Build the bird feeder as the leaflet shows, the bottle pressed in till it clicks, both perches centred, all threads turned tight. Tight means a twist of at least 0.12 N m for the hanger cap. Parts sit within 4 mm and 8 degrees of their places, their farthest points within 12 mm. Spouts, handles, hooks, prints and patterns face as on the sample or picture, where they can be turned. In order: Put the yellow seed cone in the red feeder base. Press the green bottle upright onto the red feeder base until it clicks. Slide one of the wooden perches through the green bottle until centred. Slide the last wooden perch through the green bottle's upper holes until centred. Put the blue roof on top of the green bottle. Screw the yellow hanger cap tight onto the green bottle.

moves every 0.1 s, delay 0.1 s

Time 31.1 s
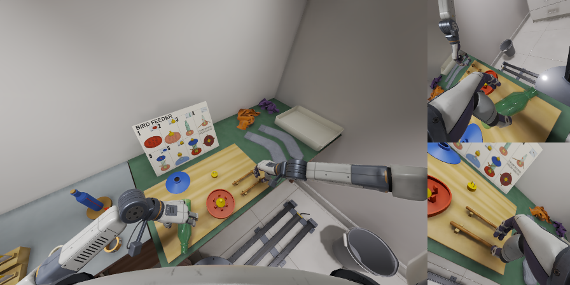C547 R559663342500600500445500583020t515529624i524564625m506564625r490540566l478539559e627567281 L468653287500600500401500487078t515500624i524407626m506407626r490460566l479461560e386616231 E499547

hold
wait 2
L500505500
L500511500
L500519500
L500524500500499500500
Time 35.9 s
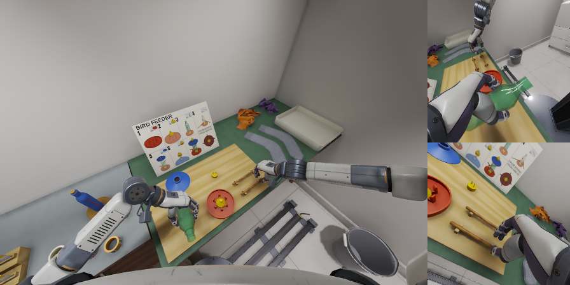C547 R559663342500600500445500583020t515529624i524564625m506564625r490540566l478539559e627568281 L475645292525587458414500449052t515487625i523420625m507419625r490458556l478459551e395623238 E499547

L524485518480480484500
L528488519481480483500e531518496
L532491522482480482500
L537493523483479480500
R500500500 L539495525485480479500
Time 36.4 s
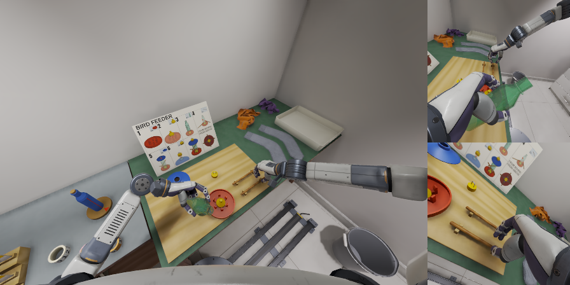C547 R559663342500600500445500583020t515529624i524564625m506564625r490540566l478539559e627567281 L491637301564556448437500422052t515487625i523420625m507419625r490458556l478459551e412632236 E499547

L540498524487481480500
L538500523490483482500
L532500518493486485500e530506493
L521501512496491490500e514502498
L511501506498495495500e504500499
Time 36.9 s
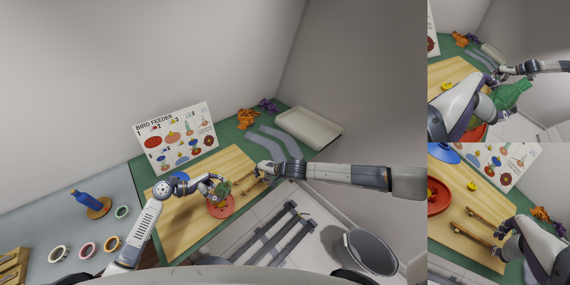C547 R559663342500600500445500583020t515529624i524564625m506564625r490540566l478539559e626568281 L510635313590522463462500408052t515487625i523420625m507419625r490458556l478459551e428636233 E499547

L504500503
hold
hold
L500500499500500500500
Lt504464490m499519495r500499500
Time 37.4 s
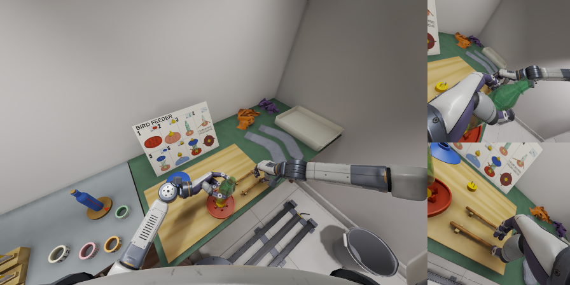C547 R559663342500600500445500583020t515529624i524564625m506564625r490540566l478539559e626568281 L512635314592520465464500407052t515487625i523420625m507419625r490458556l478459551e429636233 E499547

hold
hold
L500504500500500501500e496500502
L501508500500500502500e491499504
L501512499500500503500e487498505
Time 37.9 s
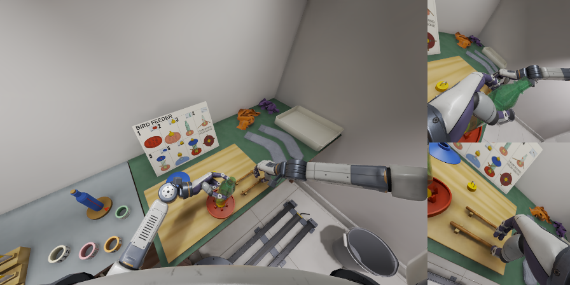C547 R559663342500600500445500583020t515529624i524564625m506564625r490540566l478539559e626568281 L512637314591521465464499407052t516487624i523420626m506420625r490457556l478459551e427636233 E499547

L501514499500500503500e490498504
L500515499499500503500
L500513500
L501509499500501501500
L502506499
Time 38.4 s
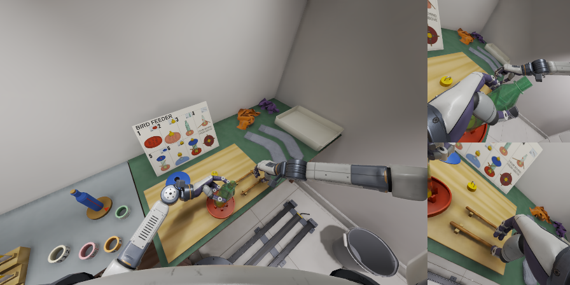C547 R559663342500600500445500583020t515529624i524564625m506564625r490540566l478539559e627568281 L512643314590524464464497407052t516487624i523420626m506420625r490457556l478459551e425636234 E499547

L503504499
L503502499
L500502500499500497500
L496503501498499494500
L493504503497499492500
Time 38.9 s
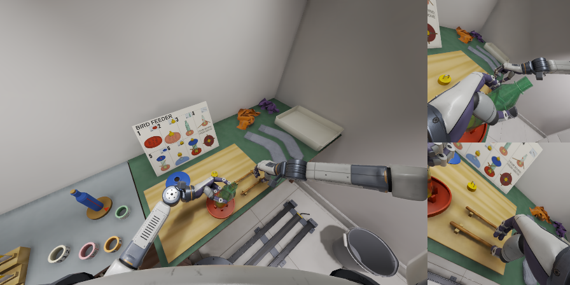C547 R559663342500600500445500583020t515529624i524564625m506564625r490540566l478539559e627568281 L512645314591520464464498407052t516487624i523420626m506420625r490457556l478459551e426636234 E499547

L491504504496500491500
L490505504496500491500
L491505503497500492500e498499503
L494504502498500494500e494499504
L496503502498500497500t502464491i499519497e493499505
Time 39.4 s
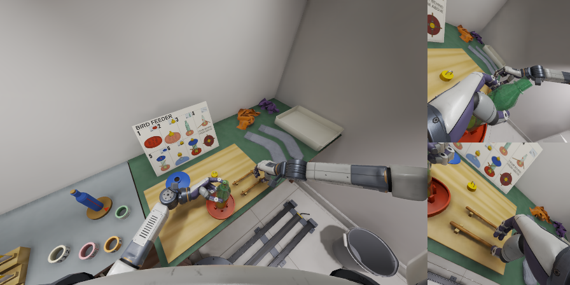C547 R559663342500600500445500583020t515529624i524564625m506564625r490540566l478539559e626568281 L508646315593505463463498407052t516487624i523420626m506420625r490457556l478459551e426636234 E499547

L498501501e496499502
hold
hold
hold
L500501500t503457487i499523496m499522493
L500503500t503455485i498523495m499523492
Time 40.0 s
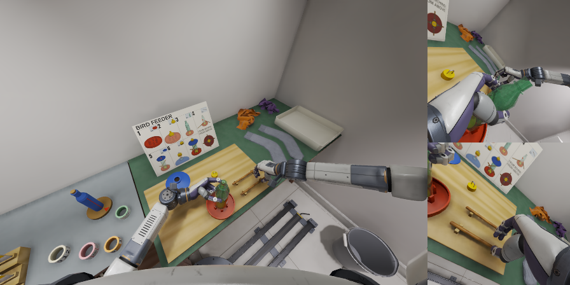C547 R559663342500600500445500583020t515529624i524564625m506564625r490540566l478539559e626568281 L508647316593504463463497407052t515487624i524420626m506420625r490457556l478459551e425636235 E499547

L500505500
L500506500i498523495
L500508500500500500500
L500510500
R500501501499499500500 L500511500
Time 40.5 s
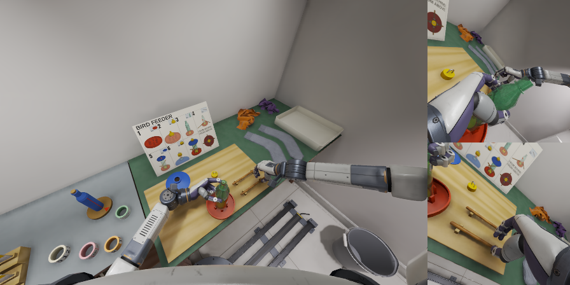C547 R559663342500600500445500583020t515529624i524564625m506564625r490540566l478539559e627568281 L508648316593503463463498407052t517487625i525421625m506421625r490457556l478459551e427636235 E499547

L500513501
L500514501t502453484m499521494
L500516501
L501500501499500501500
hold
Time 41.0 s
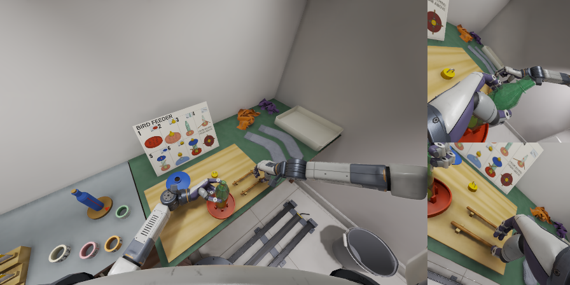C547 R559663343500600500444500583020t515529624i524564625m506564625r490540566l478539559e626567282 L508649316593502463463499407052t520487625i526421625m508421625r490457556l478459551e428636236 E499547

hold
Lt502454484
hold
hold
L500500501499500502500t502457486i497521496m499520494
